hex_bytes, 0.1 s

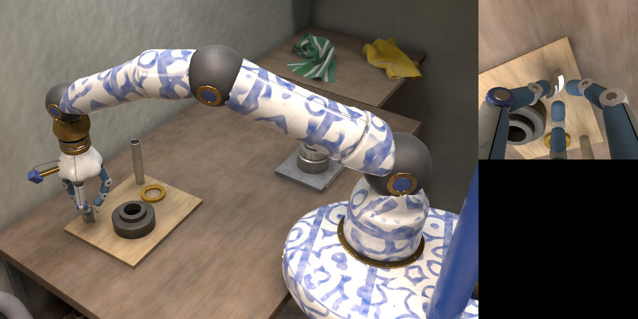R -319 757 853, 0 100 0, -9 0 100, 22, tips 0 -19 147, 16 10 147, -17 9 147. Base. Camera 817, 0 60 80, 100 -1 0

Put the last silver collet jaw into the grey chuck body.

800800800800800800D8F800800800800800800800800800800800800
